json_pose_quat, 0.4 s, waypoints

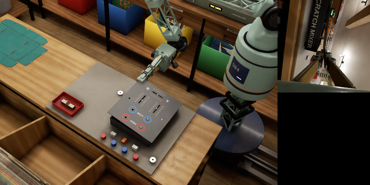R 704 -96 100, 90 43 1, -6 10 99, 2. Base. Camera 1253 761 1154, -35 -56 -75, -87 49 4
{"arm": {"position": [0.704, -0.096, 0.100], "rotation": [0.416, 0.340, 0.615, 0.577], "gripper": 0.002}, "base": [0.000, 0.000, 0.000]}

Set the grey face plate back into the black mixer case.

{"arm": {"position": [0.699, -0.106, 0.105], "rotation": [0.413, 0.337, 0.623, 0.573], "gripper": 0.017}}
